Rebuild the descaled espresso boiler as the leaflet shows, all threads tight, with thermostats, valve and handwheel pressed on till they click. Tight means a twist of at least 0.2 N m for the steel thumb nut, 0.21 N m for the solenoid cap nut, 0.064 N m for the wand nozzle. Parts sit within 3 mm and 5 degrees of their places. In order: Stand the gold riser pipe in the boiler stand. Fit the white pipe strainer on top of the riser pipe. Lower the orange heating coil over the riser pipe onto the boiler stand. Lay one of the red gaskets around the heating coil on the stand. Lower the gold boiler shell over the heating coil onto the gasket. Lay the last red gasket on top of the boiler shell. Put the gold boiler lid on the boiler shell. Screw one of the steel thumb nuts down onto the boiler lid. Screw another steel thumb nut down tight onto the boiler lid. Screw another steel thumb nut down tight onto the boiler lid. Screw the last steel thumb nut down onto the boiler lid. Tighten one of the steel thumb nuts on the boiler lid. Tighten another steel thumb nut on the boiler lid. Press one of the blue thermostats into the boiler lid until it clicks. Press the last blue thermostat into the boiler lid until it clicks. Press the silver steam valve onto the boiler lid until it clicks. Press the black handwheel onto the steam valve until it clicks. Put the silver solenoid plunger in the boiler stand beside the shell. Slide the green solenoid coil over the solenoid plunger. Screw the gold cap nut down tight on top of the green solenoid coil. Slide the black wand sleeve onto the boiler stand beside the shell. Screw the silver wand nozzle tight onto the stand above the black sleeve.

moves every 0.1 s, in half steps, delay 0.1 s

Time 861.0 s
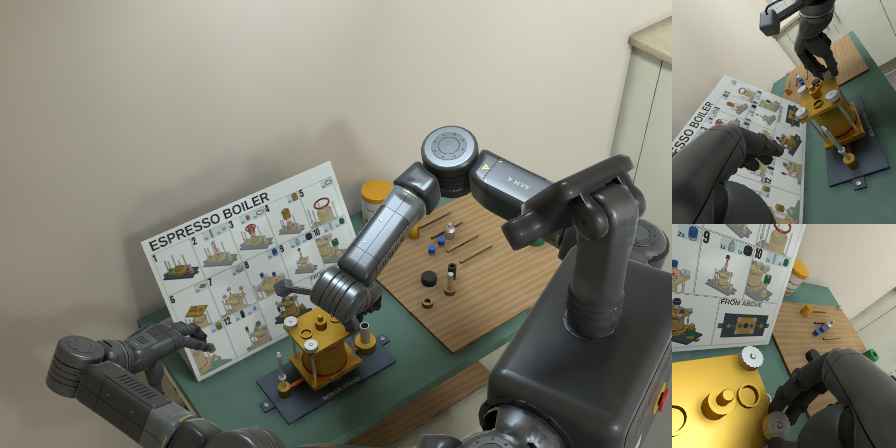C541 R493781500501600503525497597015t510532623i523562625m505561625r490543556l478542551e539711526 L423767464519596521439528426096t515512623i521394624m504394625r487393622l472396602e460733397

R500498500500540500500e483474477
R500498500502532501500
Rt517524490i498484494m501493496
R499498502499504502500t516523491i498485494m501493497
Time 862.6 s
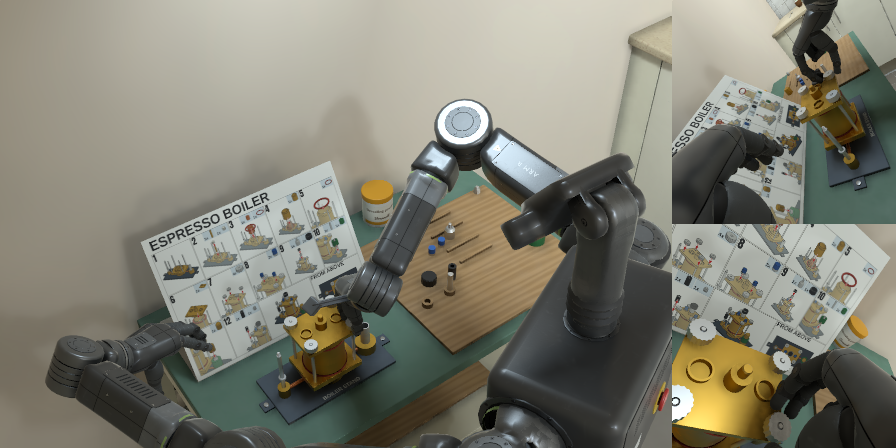C541 R493781501499600503464497593028t513525624i524567625m506569625r490541559l478541554e545700530 L422767464519596521439528426096t515512623i521394624m504394625r487393622l472396602e460733397

R503500502500414500500i500501500m500499500r500500504l500500503
R503498499502456501500t501500500m500499500r500500502l500500502
R503498499499488502500r500500502
Rt501500500
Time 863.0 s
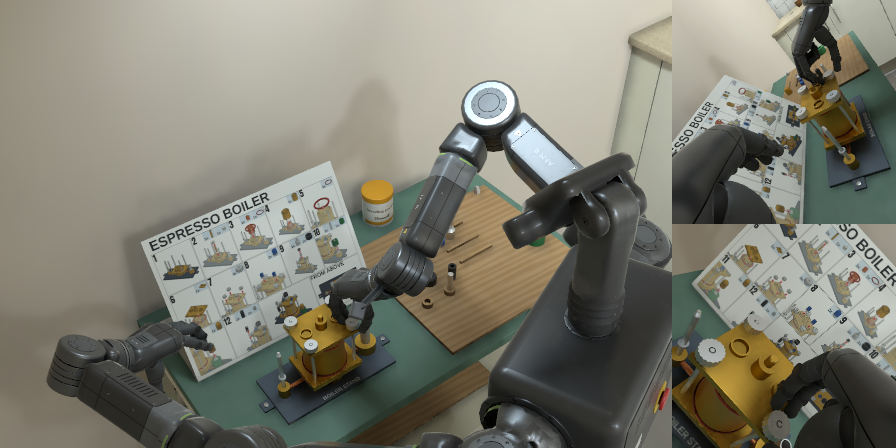C541 R494781501498600503424496565029t514525624i524568625m506569625r490541564l478540558e557697538 L423767464519596521439528426096t515512623i521394624m504394625r487393622l472396602e460733397

Rr500500501l501500501
R501498498t500503500i500498500m500498500l501499501
Rt500505500i500495500m500496500
Rt500505500m500496500
R500496500500502500500t500505500i500495500m500495500
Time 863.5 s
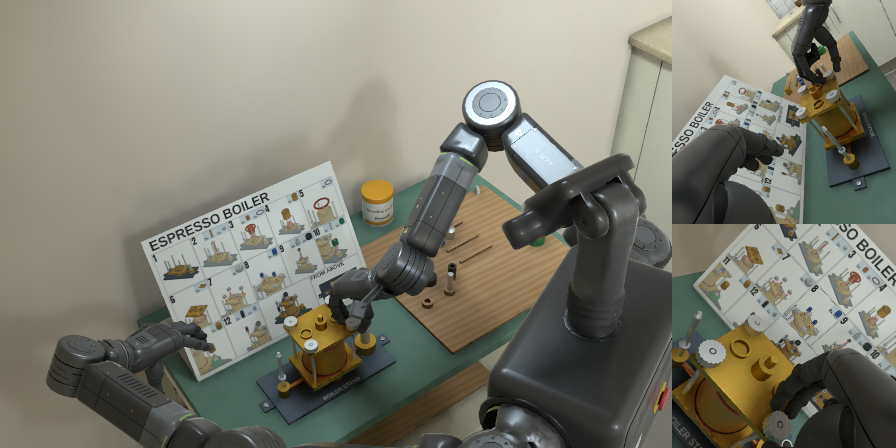C541 R494781501497600502424497565025t515527624i524566625m506567625r490541566l479539559e558697538 L423767464519596521439528426096t515512623i521394624m504394625r487393622l472396602e460733397

R501496498500504500500t500502500i500499500m500495500
R503496499500508500500t500499500m500495500
R503498499500516500500t502518494i499491497m500494497r500500499l500501499
R501498498500540500500t504531487i498484494m499488493r500500497l500500497e466502478
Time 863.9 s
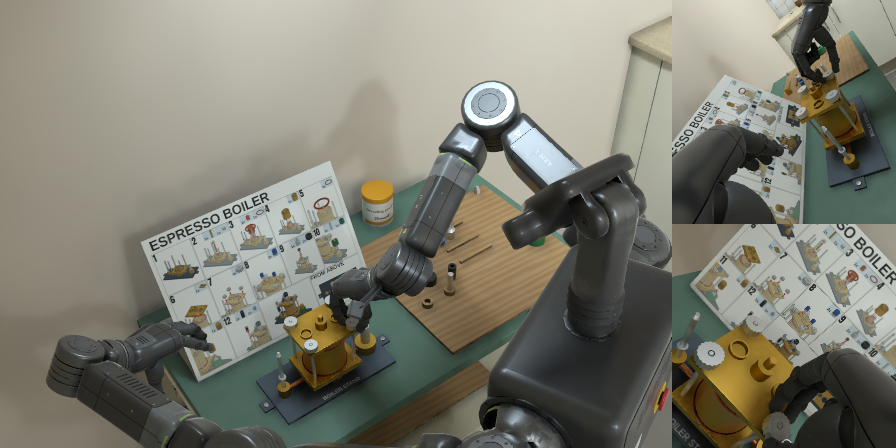C541 R494781501497600502426497567020t515529625i524564626m506562626r490541566l479539559e557697538 L423767464519596521439528426096t515512623i521394624m504394625r487393622l472396602e460733397

R501498498500558500500t503528489i498486495m499490494l501500497
R501498498503544499500t505530488i497485495m500488495r500500497l501500497
R500496500503520499500t508534485i496483494m500485493r500500497l501501498
R502496501t511537482i496482493m499482491l500500498
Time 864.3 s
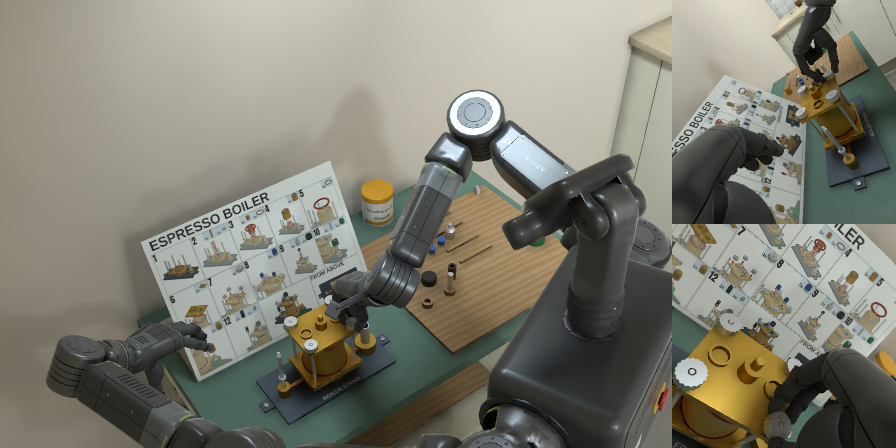C541 R493781500498600503450497586015t510532623i524562625m506562625r490540563l479539556e550699533 L422767464519596521439528426096t515512623i521394624m504394625r487393622l472396602e460733397

Rt512538480i497481492r500500497l500500498
Rt512536483i498483493m499483492l500500498
R503496502500510500500t512532486i497484494m501486493r500501497l500501498
R502496501500524500500t512530487i496485494m502487494l500501498
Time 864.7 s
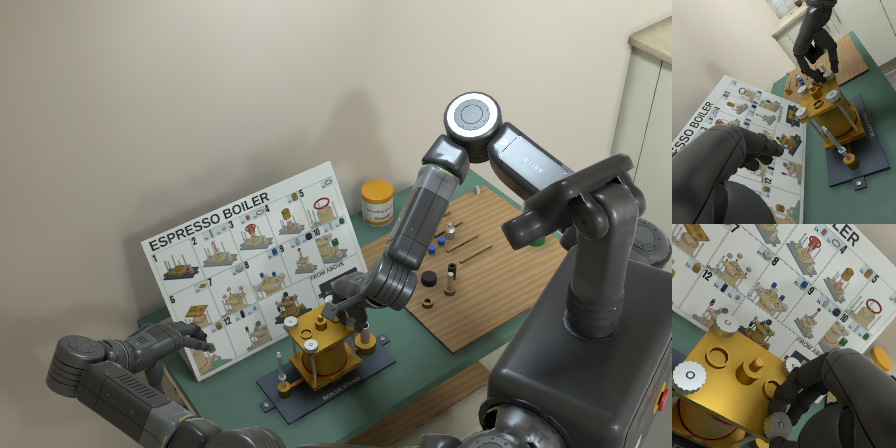C541 R493781500499600503451496587014t510533623i525561625m504561624r490540559l479539553e550699533 L423767464519596521439528426096t515512623i521394624m504394625r487393622l472396602e460733397

R500498500500528500500t511528488i496486495m501489495
Rt512526489i497487495m500489495r499501498l500501499
Rt513525491i498488496
Rt514524491m500489495r500501499l500501499
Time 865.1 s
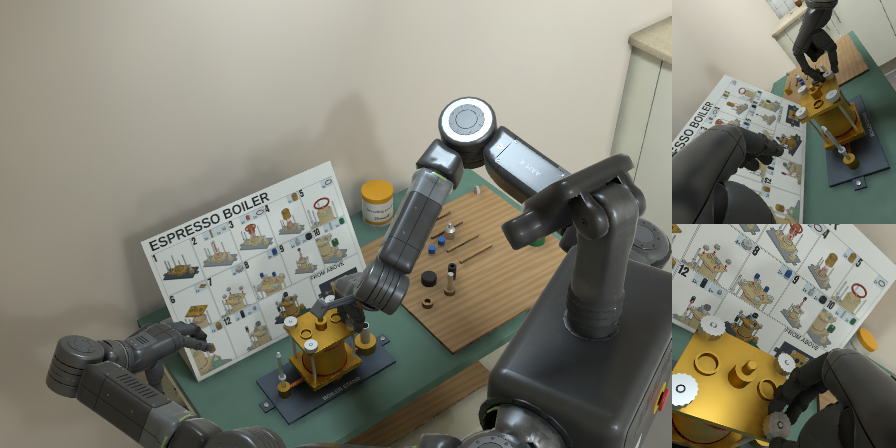C541 R493781500499600504464496593014t509533623i524561625m505562625r490541557l479541551e547700531 L422767464519596521439528426096t515512623i521394624m504394625r487393622l472396602e460733397

Rr500502499
R500498500499504502500t514523491i497489496m500490495
R500498500499518502500
R500496500500530500500t514524491i497488496e481502485
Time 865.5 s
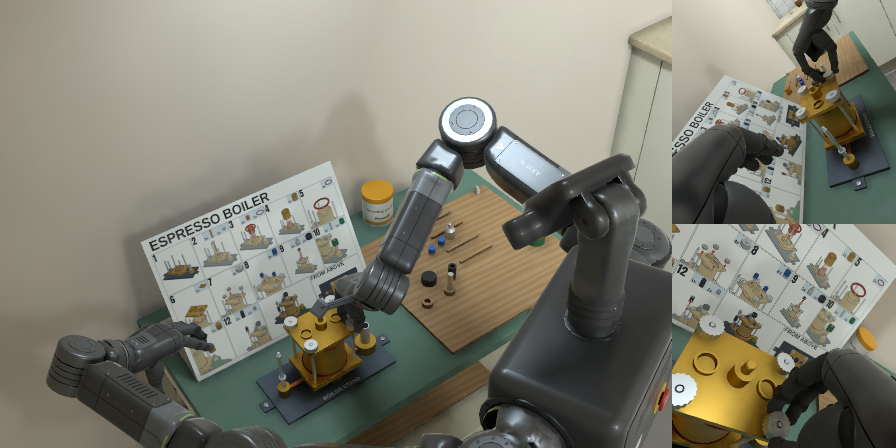C541 R494781500499600503464496593014t510532624i525561625m505562624r490543556l478542551e547701531 L423767464519596521439528426096t515512623i521394624m504394625r487393622l472396602e460733397

R500496500500524500500t515526490i497487495m501490496
Rt516527489i496485494
Rm500490496
R498496499500502500500t517526489
